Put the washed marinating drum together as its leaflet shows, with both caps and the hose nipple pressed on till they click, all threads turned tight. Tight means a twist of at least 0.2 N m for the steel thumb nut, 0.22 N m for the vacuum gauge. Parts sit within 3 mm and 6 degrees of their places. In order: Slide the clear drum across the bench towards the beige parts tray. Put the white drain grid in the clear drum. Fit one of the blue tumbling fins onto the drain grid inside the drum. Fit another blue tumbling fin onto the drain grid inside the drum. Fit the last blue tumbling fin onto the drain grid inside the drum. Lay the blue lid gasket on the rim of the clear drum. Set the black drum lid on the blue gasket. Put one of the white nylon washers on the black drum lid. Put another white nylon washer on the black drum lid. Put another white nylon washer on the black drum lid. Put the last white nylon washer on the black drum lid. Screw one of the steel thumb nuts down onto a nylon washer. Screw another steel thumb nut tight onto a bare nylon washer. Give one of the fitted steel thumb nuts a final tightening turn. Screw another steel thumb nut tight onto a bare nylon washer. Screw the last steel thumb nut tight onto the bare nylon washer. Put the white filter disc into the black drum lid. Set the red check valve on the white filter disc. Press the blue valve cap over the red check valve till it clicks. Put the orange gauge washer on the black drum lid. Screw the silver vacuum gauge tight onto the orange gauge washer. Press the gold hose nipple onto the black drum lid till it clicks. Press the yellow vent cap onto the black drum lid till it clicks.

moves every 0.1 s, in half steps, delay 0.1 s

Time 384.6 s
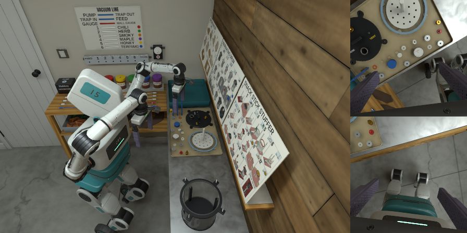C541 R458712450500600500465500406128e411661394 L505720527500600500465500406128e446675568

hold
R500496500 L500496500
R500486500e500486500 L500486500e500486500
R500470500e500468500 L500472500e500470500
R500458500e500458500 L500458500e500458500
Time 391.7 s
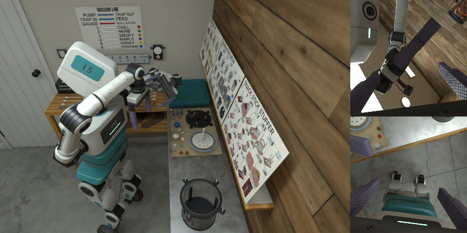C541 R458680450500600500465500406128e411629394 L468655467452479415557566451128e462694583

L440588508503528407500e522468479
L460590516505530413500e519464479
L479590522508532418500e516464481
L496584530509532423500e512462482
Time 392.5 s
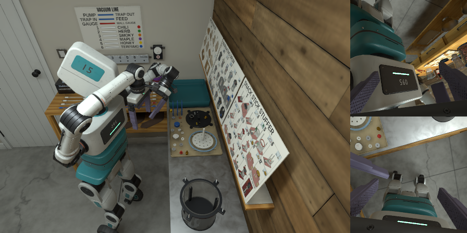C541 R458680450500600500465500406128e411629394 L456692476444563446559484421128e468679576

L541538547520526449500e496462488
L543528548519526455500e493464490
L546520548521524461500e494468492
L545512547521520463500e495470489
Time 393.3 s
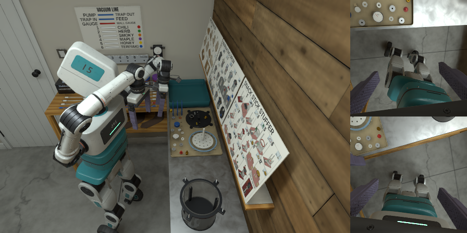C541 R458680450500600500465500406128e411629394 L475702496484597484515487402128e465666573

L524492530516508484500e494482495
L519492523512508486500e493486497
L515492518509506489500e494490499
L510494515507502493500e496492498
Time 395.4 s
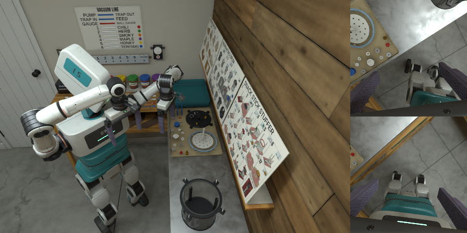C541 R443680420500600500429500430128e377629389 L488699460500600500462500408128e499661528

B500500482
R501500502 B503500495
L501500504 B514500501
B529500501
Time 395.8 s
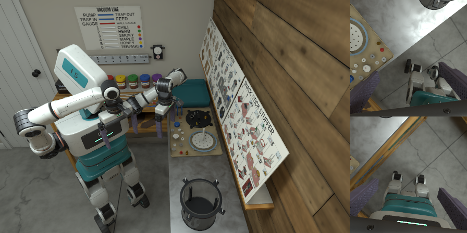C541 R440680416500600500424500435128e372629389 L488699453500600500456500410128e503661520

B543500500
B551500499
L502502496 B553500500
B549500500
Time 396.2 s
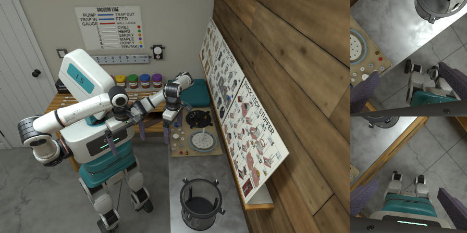C541 R451680403500600500424500435128e383629377 L499699440500600500456500410128e514662508

B539500500
B524500500
B509500501
B500500507
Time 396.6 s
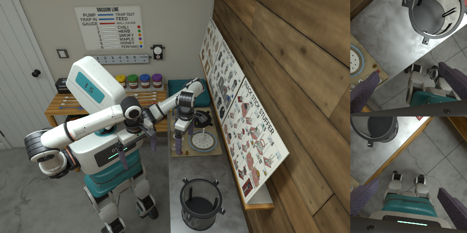C541 R464681389500600501424500435128e395629363 L511700426500600500456500410128e526661494

B498500518
B499500530
R504500499 L503500500 B500500541
L501500502 B500500551
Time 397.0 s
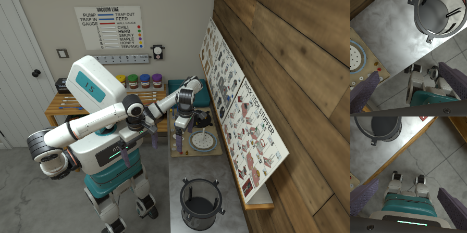C541 R465680393500600500428500431128e399629363 L511699432500600500461500408128e523661501

R500500503 L500500503500498500500 B500500560
B501500567
B501500571
B500500574
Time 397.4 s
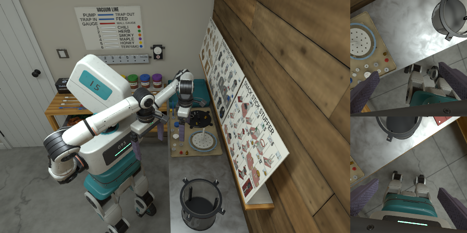C541 R473680405500600500441500419128e413629363 L511699452500600500479500402128e511662521

B500500575
B500500574
B500500571
R500500500 L500500500 B500500567
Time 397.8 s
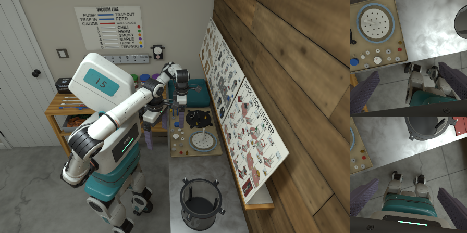C541 R480680421500600500461500408128e431629366 L506699475500600500502500400128e490662542

B500500560
B500500552
B500500542
B500500531
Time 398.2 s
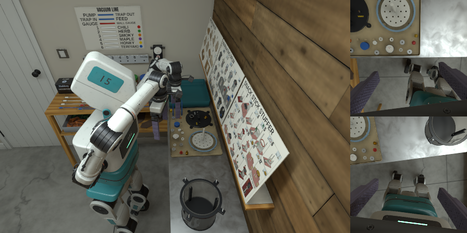C541 R482680435500600500480500402128e445629372 L498699493500600500520500402128e469662556

L500500497 B500500519
R500500497
hold
L502500499
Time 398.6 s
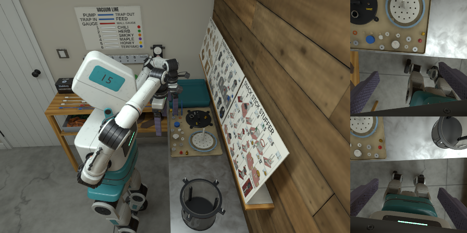C541 R483680440500600500486500401128e449629375 L494699499500600500527500404128e462662560

L502500499500502500500
hold
hold
hold
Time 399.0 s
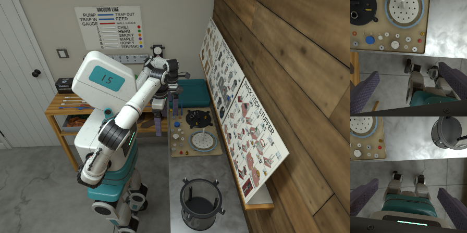C541 R483680440500600500486500401128e449629375 L495699499500600500526500403128e462662560

R500500468500508500500 L500500500500500500460
R500500434500516500500 L502500496500500500460
R500500407500522500500e473500424 L509500467500500500460
R501500394502524499500e465504415 L518500439500500500460
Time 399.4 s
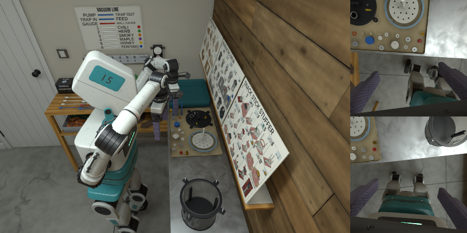C541 R483680430500600500478500403128e448629369 L495699498500600499526499403115e462661560

R501500390500526500500e465510415 L525504417500500500460
R501498390500526500500e465514422 L530508403500500500462
R502500391498526501500e465518427 L532514399
R501500390498526501500e464522432 L532520399
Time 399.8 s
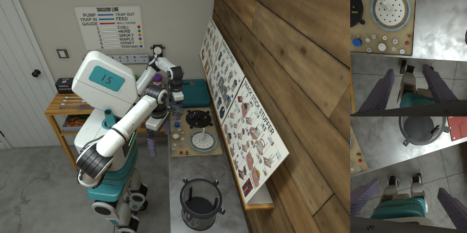C541 R483680406500600501459501409128e440631350 L501701479500600500526500403052e471653547

R502500391498526501500e465524437 L533526401
R500500392498528501500e466528441 L533530401
R500500392497528500500e466530445 L531536402
R501498390497526500500e468532451 L531542405
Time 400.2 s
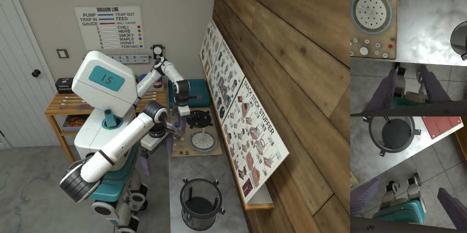C541 R483680382500600501441501420128e432637335 L508707456499600500526501403050e481648529

R502498391498526501500e469530456 L530546408
R501500394498526501500e472530461 L529550409
R501500404497524500500e477528467 L529552409
R501500414497520500500e481524477 L530552410
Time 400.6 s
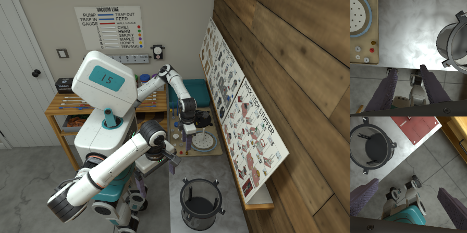C541 R483680358500600501426500433128e425644325 L514717436499600500526501403050e489650509

R501498436498514501500e485512486 L530552410
R500498458500510500500e487502495 L529552413
R501500480 L528546422
R501500494497502500500 L523540432
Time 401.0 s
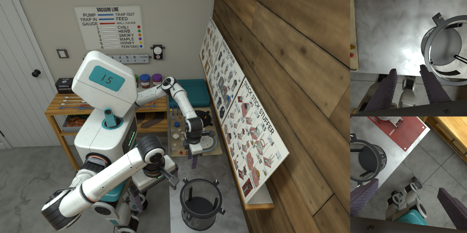C541 R483680345500600501419501441128e422648321 L520728416499600500526501403050e494657489

L518530449
L513522466
L508510484
L504502495
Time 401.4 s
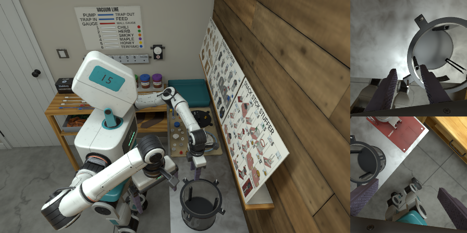C541 R483680345500600500419500441128e422648321 L523734406499600500526500403050e494664476

hold
hold
L502520499
L502540499
L502552499
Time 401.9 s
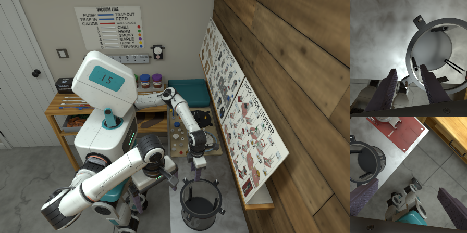C541 R483680345500600500419500441128e422648321 L523736406500600500526500403050e494665475

L502552499
L499550498
L499546498
L500538500
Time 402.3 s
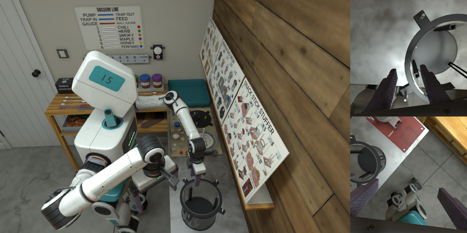C541 R483680345500600500419500441128e422648321 L523747405500600500526500403050e497670475

L500526500
L500514500
L500504500
hold
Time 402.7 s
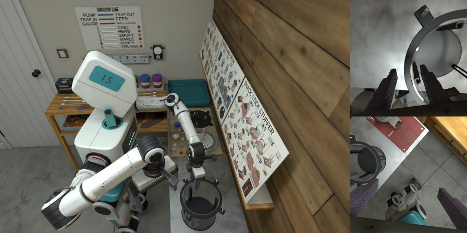C541 R484680345500600500419500441128e422648321 L523754405500600500526500403050e498673475

L500500500502500499460
L500500500502500499460
L500500500500500500460
hold
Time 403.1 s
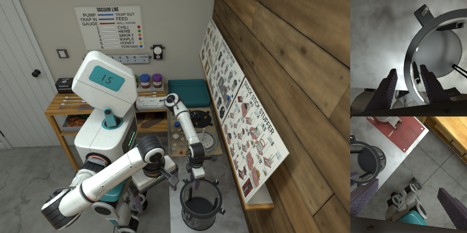C541 R483680345500600500419500441128e422648321 L523754405500600500526500403050e497673475

L500500500500500500461
hold
hold
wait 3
L496494512e498486511
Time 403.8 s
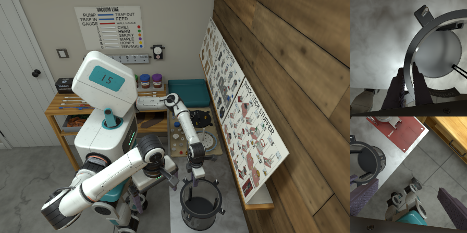C541 R484680345500600500419500441128e422648321 L523754405500600500526500403016e497673475

L491490526
L486490542
L481490553
L480492555
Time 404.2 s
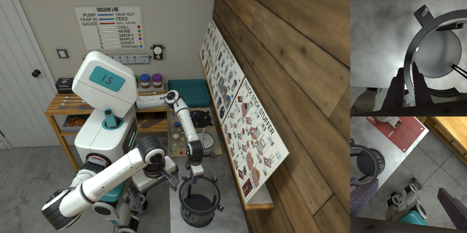C541 R484680345500600500419500441128e422648321 L522753410500600501526500403016e498670480

L479492554498500501500
L478490552
L478490552
L481492553e495480555
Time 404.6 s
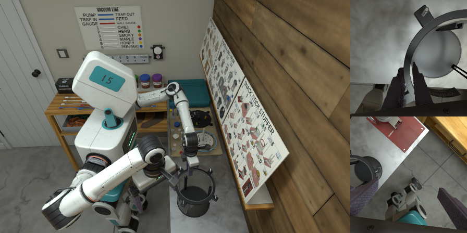C541 R484680345500600500419500441128e422648321 L517753423500600501526501403016e499666492

L481494553e491480557
L479492554
L481492553
L481494550
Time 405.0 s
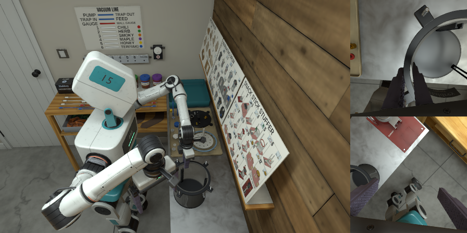C541 R484680345500600500419500441128e422648321 L512753435500600502526502403016e497662504

L483494549
L485494548
L488496542
L490500531494500499500e488496535
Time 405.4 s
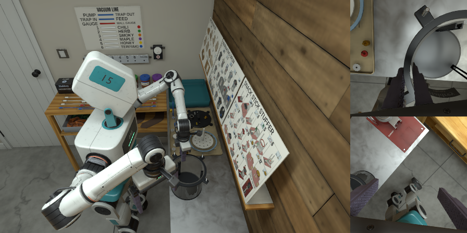C541 R484680345500600500419500441128e422648321 L509752446500600502526502403016e495661515

L494502519
L497500510
hold
hold
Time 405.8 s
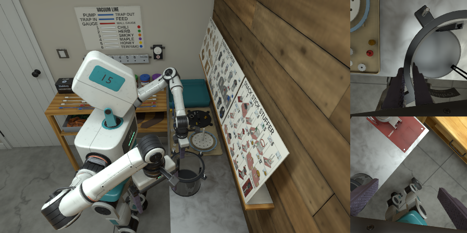C541 R484680345500600500419500441128e422647321 L508753451501600500525499403016e493660521

hold
L498502501501498502520
hold
hold
L500500500
